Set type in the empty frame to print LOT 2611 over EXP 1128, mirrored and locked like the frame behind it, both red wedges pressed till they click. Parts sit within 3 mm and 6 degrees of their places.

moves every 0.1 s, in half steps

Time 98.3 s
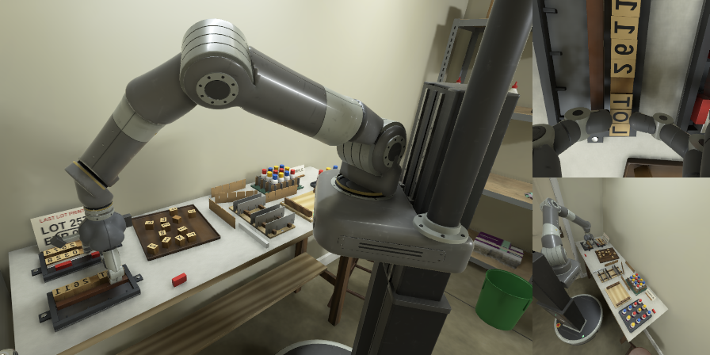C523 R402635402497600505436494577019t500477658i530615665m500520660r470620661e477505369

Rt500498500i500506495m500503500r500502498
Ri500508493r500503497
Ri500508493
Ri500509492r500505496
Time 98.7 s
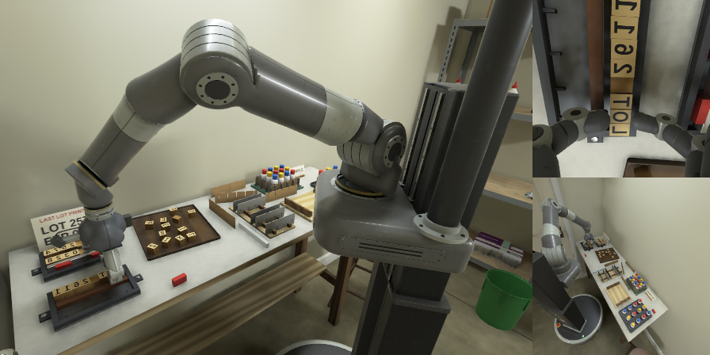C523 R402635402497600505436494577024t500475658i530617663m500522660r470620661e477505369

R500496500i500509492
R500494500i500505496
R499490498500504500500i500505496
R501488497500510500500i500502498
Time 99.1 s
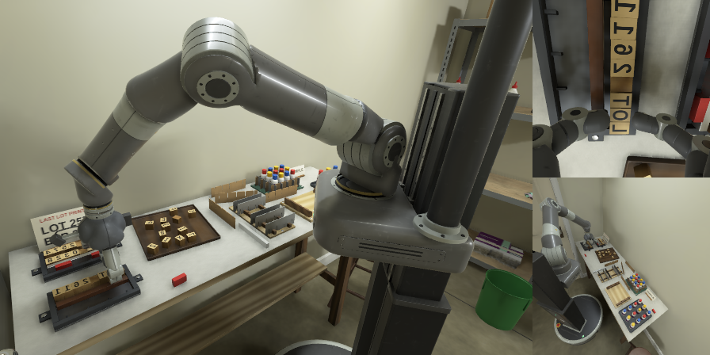C523 R402633402497600505437494577024t500475658i530624658m500522660r470624657e478504369

R502484490500526500500e509504478
R503482483500544500500e513510467
R503486474500562500500i500502498e513520463
R502492472500574500500i500503497e515528457
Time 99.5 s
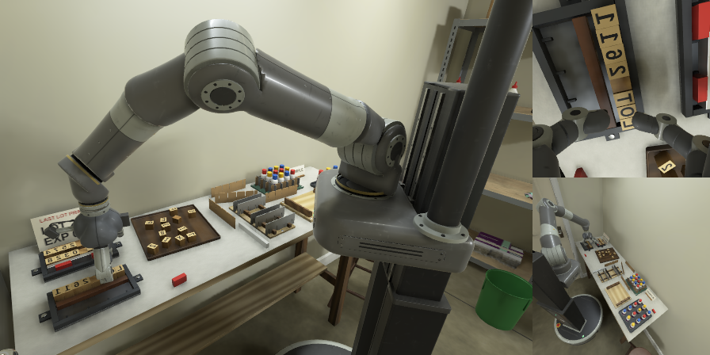C523 R403630398498600505465494593024t500475658i530623659m500522660r470625657e480506363

R502496472500580500500e511536459
R502498472500580500500e511536464
R504504471500580500500e510538466
R504506471500580500500e509538469
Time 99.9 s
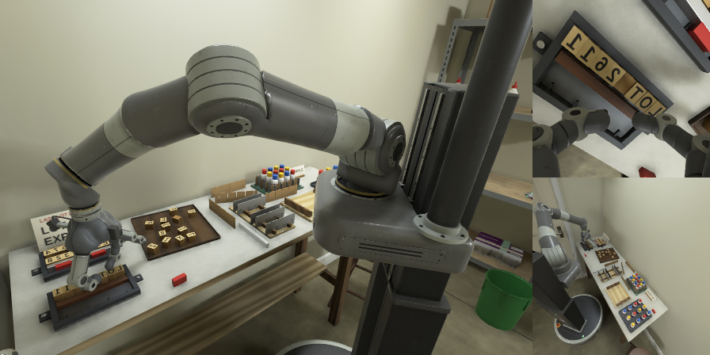C523 R403630392502600506525494597024t500475658i530622659m500522660r470625657e483514354

R502514472500576500500e507542472
R502520477500568500500
R502520481500552500500
R501518488500534500500
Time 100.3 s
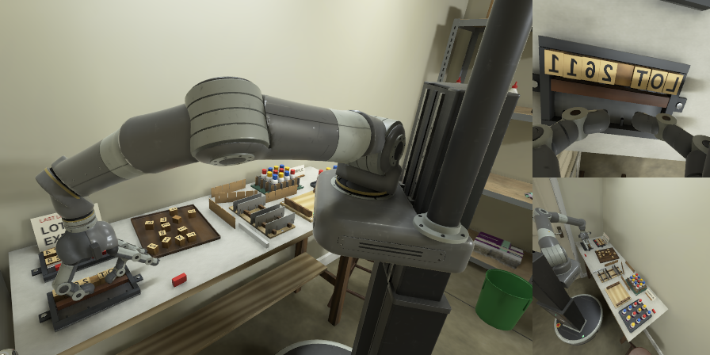C523 R404633387504600504569494572024t500475658i530622659m500522660r470625657e484523349

R500518496
R500518500498502501500
R501518502
R501516502500500500500
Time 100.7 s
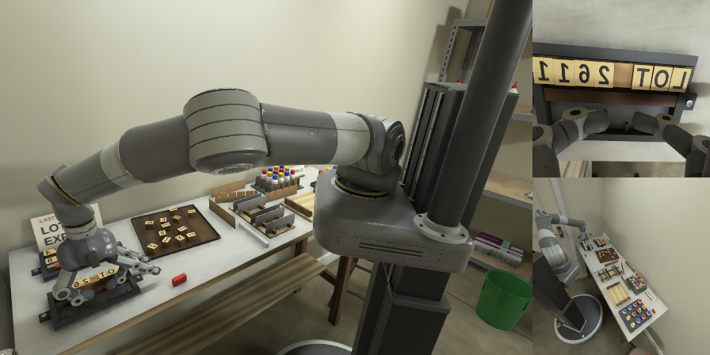C523 R404637386504600504574494567024t500475658i530622659m500522660r470625657e483525349

R495510504
R491504509
R491500513
R493500512
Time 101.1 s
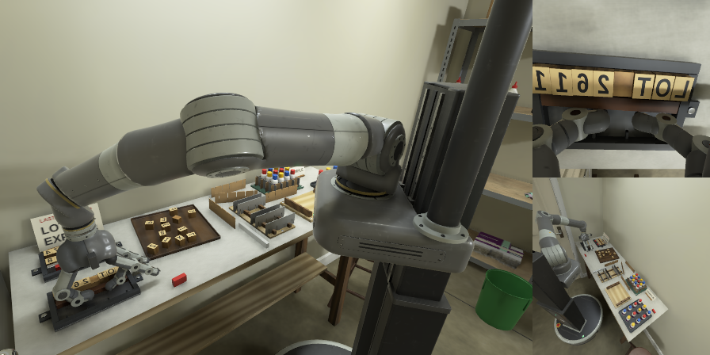C523 R403639388505600504574494567024t500475658i530622659m500522660r470625657e482527351

R497500504
R501500497
hold
hold
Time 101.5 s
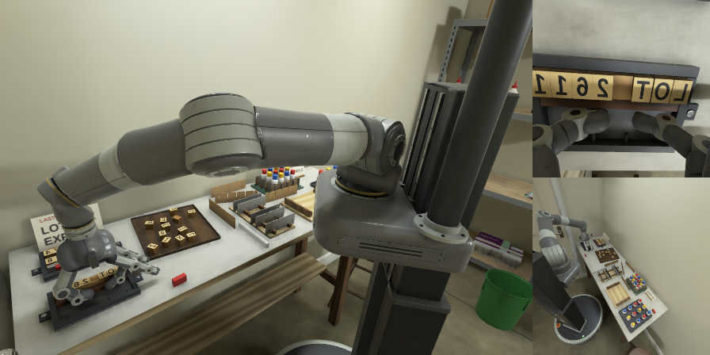C523 R402639388505600504574494567024t500475658i530622659m500522660r470625657e481527351

hold
R502490499t500501500i500502498m500499500
R505480502500496500500t500505498i500500499m500491496r500497502
R520468515500480500500t500503500i500503498m500496500r500500499
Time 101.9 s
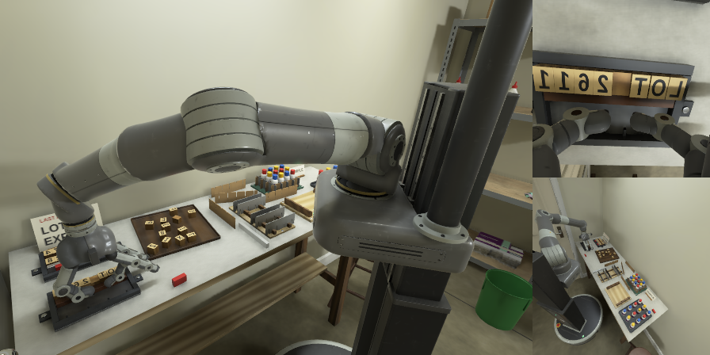C523 R403636389504600504572494569018t500477657i530620661m500518659r470623659e482525351

R540460532500462500500t500505498i500503498m500493497r500499501
R560452547500442500500t500510495i500499500m500485492r500496504e529420500
R577450559500426500500t500499500i500502498m500499500r500501500
R586454563502418499500t500499502i500503497m500506504r500502498
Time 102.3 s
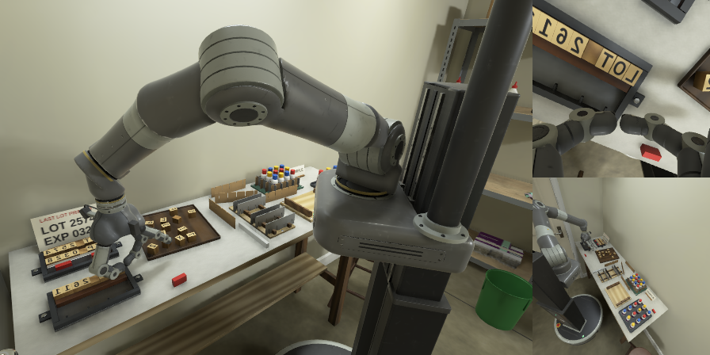C523 R417626399501600505532495595006t500482656i530620661m500511656r470622659e488508352

R587462567502416499500t500497503i500505496
R588476569501414497500i500505496
R588488569501414497500
R587496567501416497500
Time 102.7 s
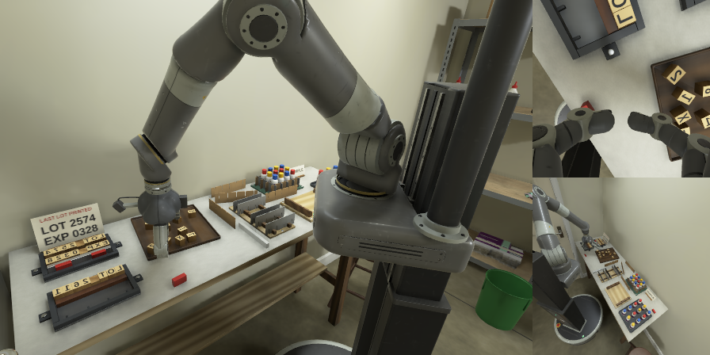C523 R437621414498600505467494594014t500480658i530624658m500518660r470625657e494485364

R587498565502418499500e514430584
R584498564502418499500
R584500564501418497500
R578500560499422498500
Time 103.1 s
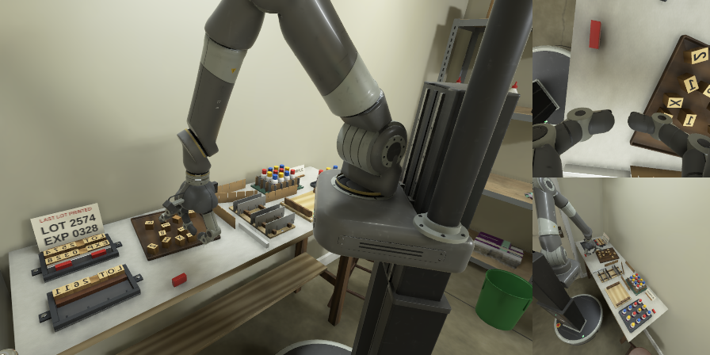C523 R456621427495600503418494557015t500480658i530623658m500518660r470625657e497470386

R572500557500430500500
R567500552502434499500
R565502547501438497500
R560502547499442498500
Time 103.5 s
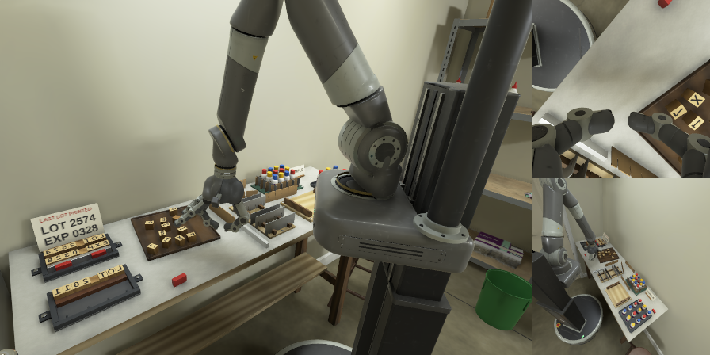C523 R470621438494600501401494510015t500480658i530623658m500518660r470625657e502462408

R557504546500444500500e520488570
R554508543500448500500
R551512538501450497500
R550514540501450497500
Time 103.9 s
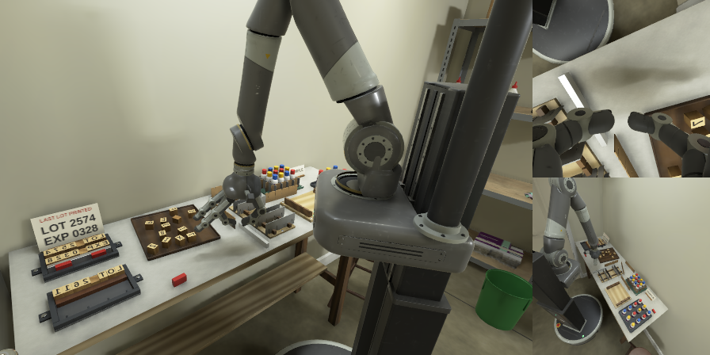C523 R482623447494600499405494470015t500480658i530623658m500518660r470625657e507460424

R552514539500450500500
R552514539500452500500e521506567
R545514534500458500500e514506549
R532512525500468500500e511506537
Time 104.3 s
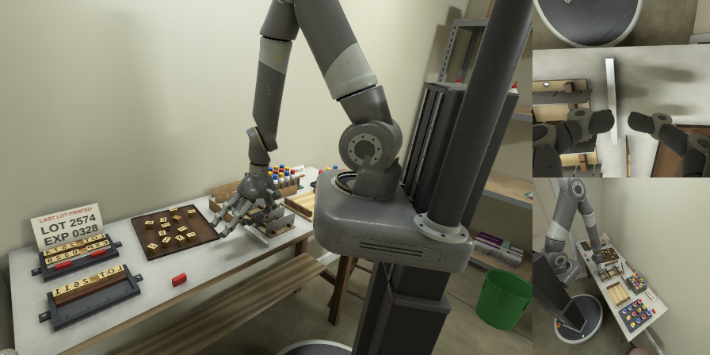C523 R493626455495600496421494440015t500480658i530623658m500518660r470625657e512461438

R518506514500482500500e509504523
Re503500507
hold
hold
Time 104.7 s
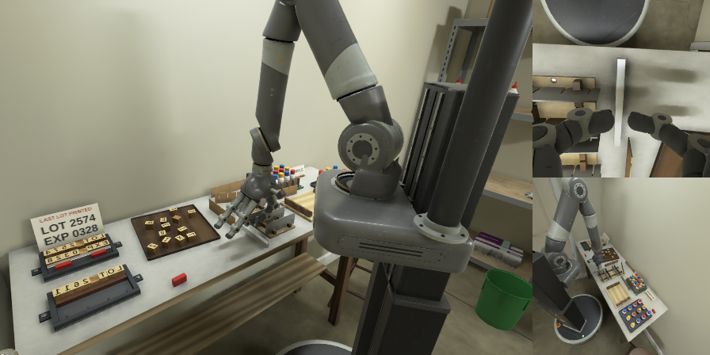C523 R494627456495600496424494436015t500480658i530623658m500518660r470625657e513461441

R495506504
R492514511
R490526511
R492532511
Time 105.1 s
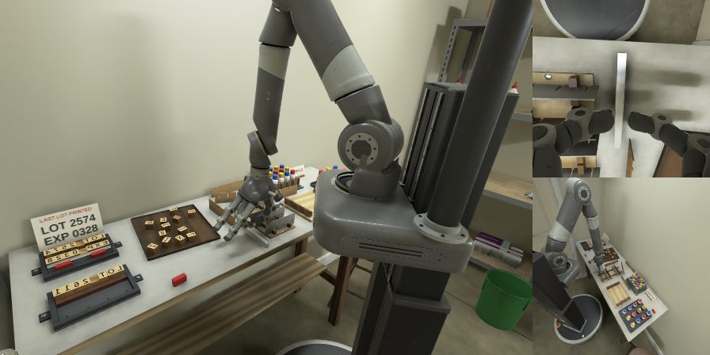C523 R493630457495600496424494436015t500480658i530623658m500518660r470625657e511464445

R495534507
R499530503
R500522500
R500512500
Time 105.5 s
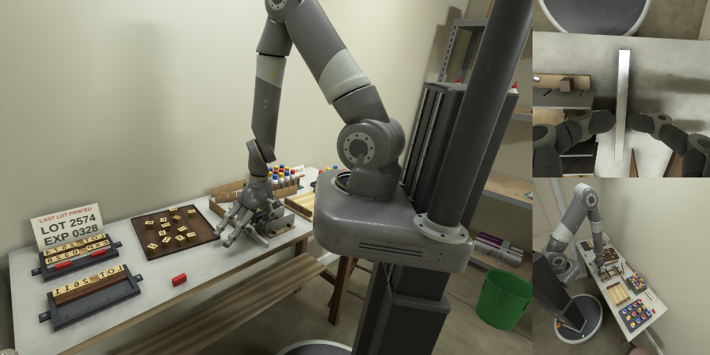C523 R492636458495600496424494436015t500480658i530623658m500518660r470625657e508470453

R500506500
hold
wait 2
Rt500506500m500495500
hold
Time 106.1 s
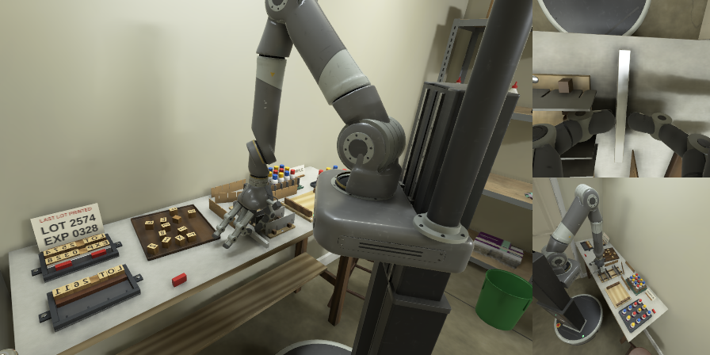C523 R492637458495600496424494436013t500481658i530623658m500517660r470625657e508470454

Rm500495500
Rt500504500m500495500
Rt500501500m500498500
Rt500500499i500500499m500497498r500498502
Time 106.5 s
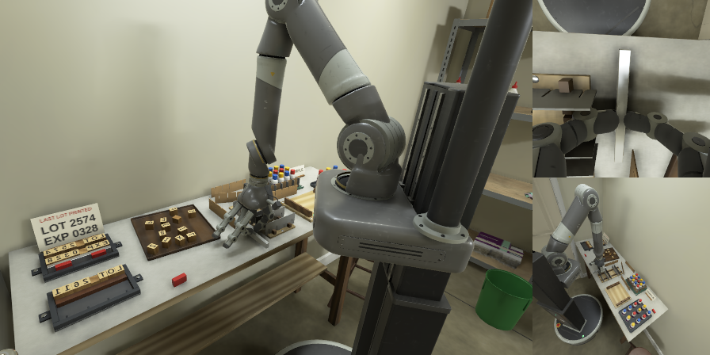C523 R492637458495600496424494436005t500485658i530623658m500513661r470625657e509470454

Rt500501498i500497503m500496497r500493506
R500500500t500502498i500495504m500495497r500493506
Ri500496503r500492506
Ri500496503m500496498r500492506
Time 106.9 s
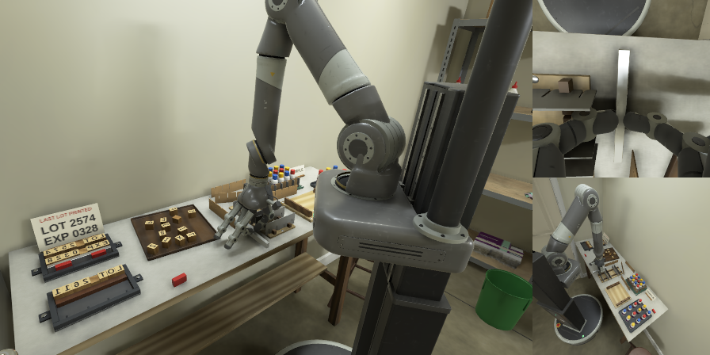C523 R492637458495600496424494436005t500484658i530617663m500512660r470618663e508470454

Ri500494504r500492506
Ri500494504r500492505
R500496500i500494504r500494504
R500488500i500494504r500495503
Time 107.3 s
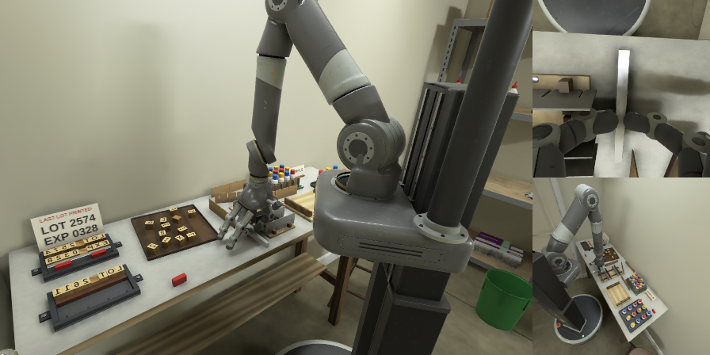C523 R492637458495600496424494436005t500484658i530611668m500512660r470608669e509470454

R499474498
R498460496500504500500
R491454482500516500500
R477460462499534498500
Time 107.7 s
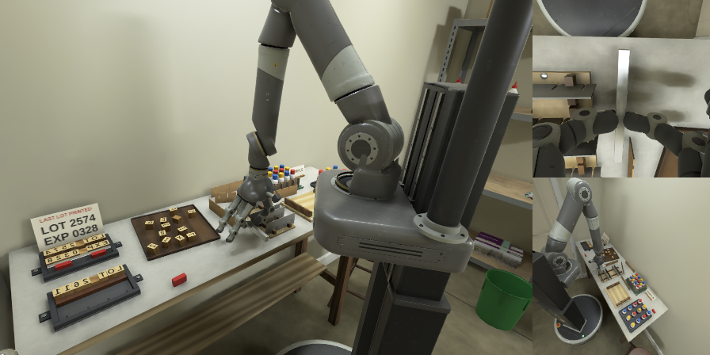C523 R491629457494600496420493440005t500484658i530607670m500512660r470606671e510464443

R466470448501550497500e489478417
R462480439502556499500e490486427
R463484436500560500500e490490427
R459486438500560500500e490494427
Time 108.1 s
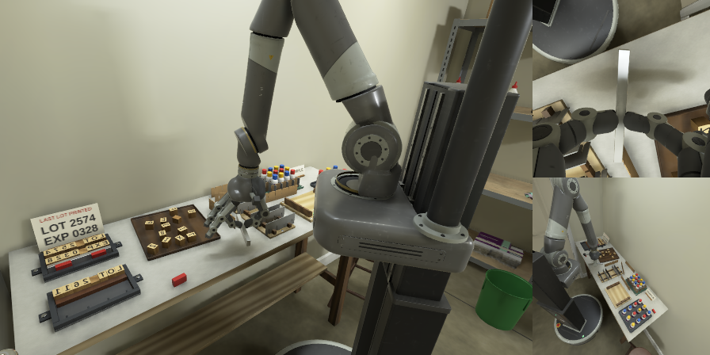C523 R483624444494600499403494477005t500484658i530607670m500512660r470605671e508460426

R454488436500556500500e490498427
R453490434497554499500e490502427
R444492434497548499500e489506430
R432494433500542500500e485512436
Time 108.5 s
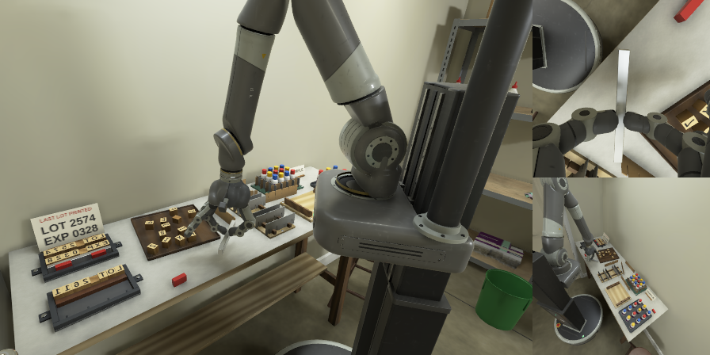C523 R472622430495600501402495517005t500484658i530607670m500512660r470605671e505460410

R423496428500540500500e480516436
R415498423500538500500e476524427
R411500421500538500500e476532418
R408500420498538501500
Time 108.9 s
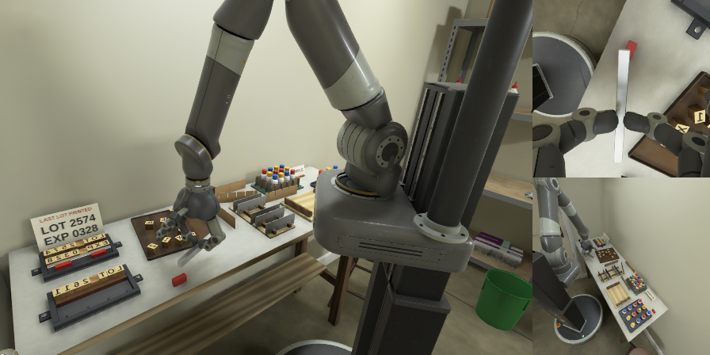C523 R454621414496600503411496546005t500484658i530607670m500512660r470605671e500466393

R409498422498538501500
R410498423500538500500
R410502423501534502500
R411508430499530503500
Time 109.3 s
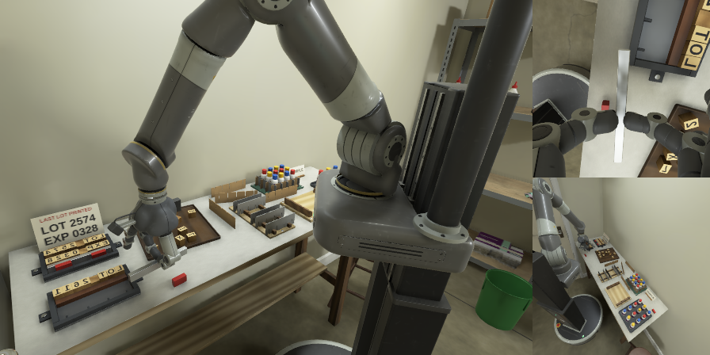C523 R433622397498600504427496569005t500484658i530607670m500512660r470605671e495476376

R413516444498522501500
R415524457498510501500
R417530466
R420532472
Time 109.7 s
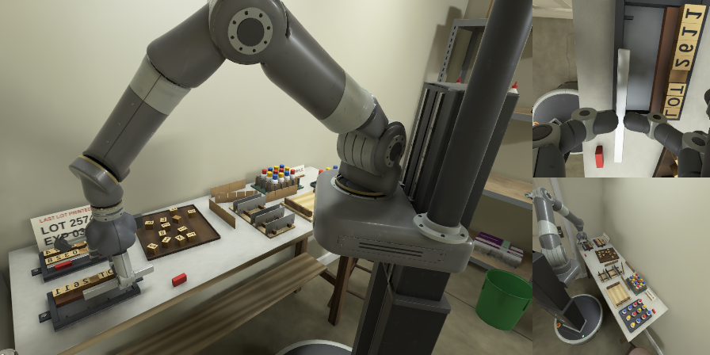C523 R414627386498600503435496576005t500484658i530607670m500512660r470605671e486490369

R434528478
R455520484
R474510492
hold
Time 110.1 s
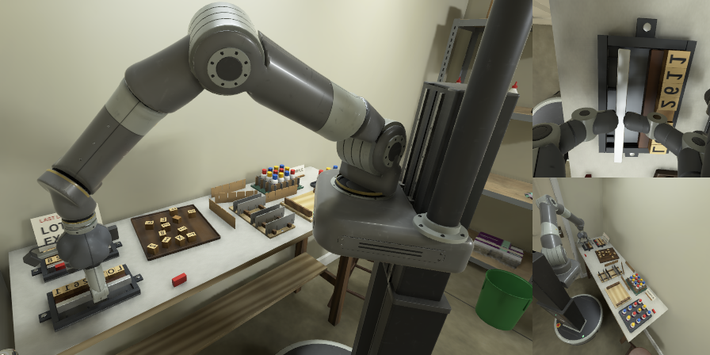C523 R403631383498600503435496576005t500484658i530607670m500512660r470605671e480500368

hold
hold
R500498500500502500500
hold
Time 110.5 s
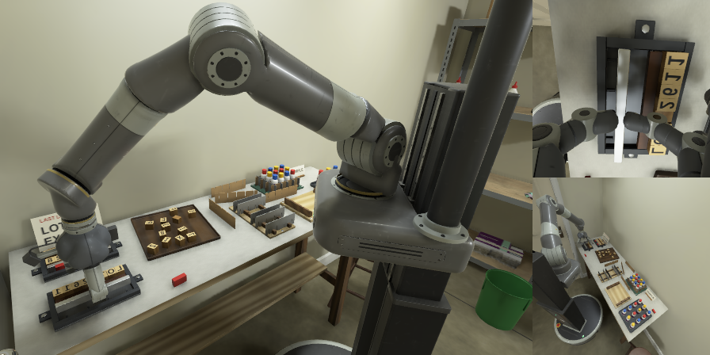C523 R403631383498600503435496576005t500484658i530607670m500512660r470605671e480499369

R498500501496500502500
R498500501495498507500
R497502504495500507500
R500508500
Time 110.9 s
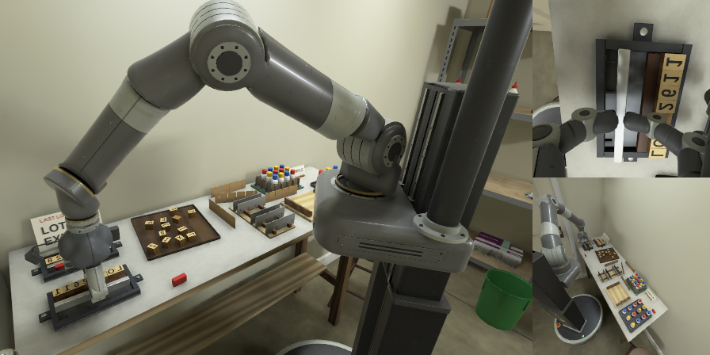C523 R403632383495600501435496576005t500484658i530607670m500512660r470605671e480498370

R500510500
R503506501
R504500505
R504498505
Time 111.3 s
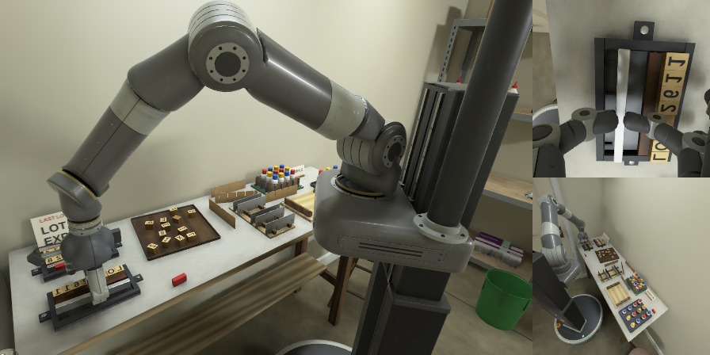C523 R403633383494600500436497576005t500484658i530607670m500512660r470605671e480498371

R502500504502500499500
R500502500503500496500
R499504498504500494500
R499506498505500493500
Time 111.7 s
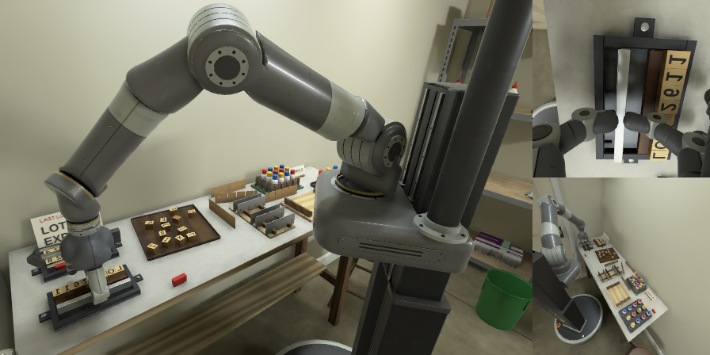C523 R403634383497600501436497576005t500484658i530607670m500512660r470605671e479500370

R499508498
R499510498502500499500
R500508500
R503504496
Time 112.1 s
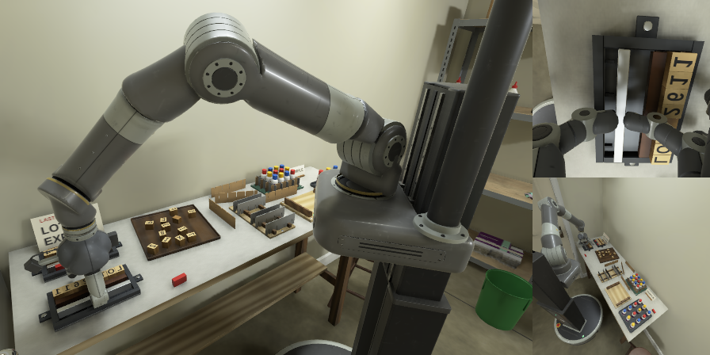C523 R403636383499600503435496576005t500484658i530607670m500512660r470605671e479503368

hold
R503498496
hold
hold
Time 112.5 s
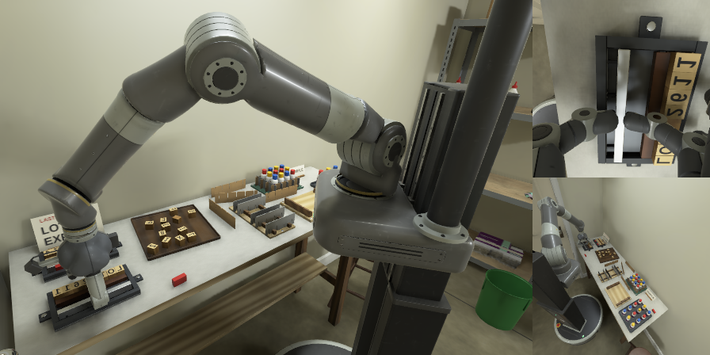C523 R404636382498600503435496576005t500484658i530607670m500512660r470605671e479502368

Ri500499500m500497499
Rt500501500m500499500
Rt500499500i500501500m500501500
Rt500497500m500502500
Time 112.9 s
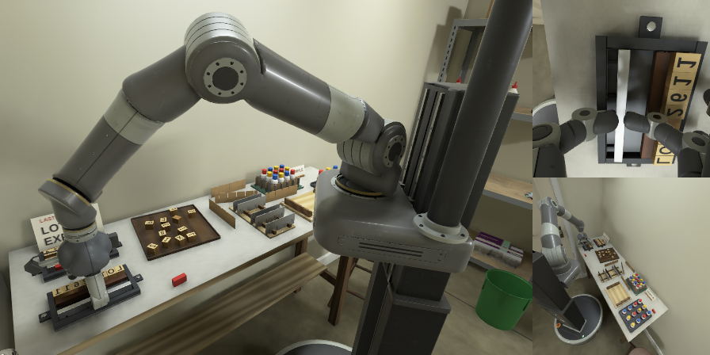C523 R404636382498600503435496576005t500485658i530606670m500513660r470605671e479502368

Rt500496500m500504500
Rt500492500i500504497m500508500r500505497
Rt500492500i500510493m500508500r500512492
Ri500511492r500515490
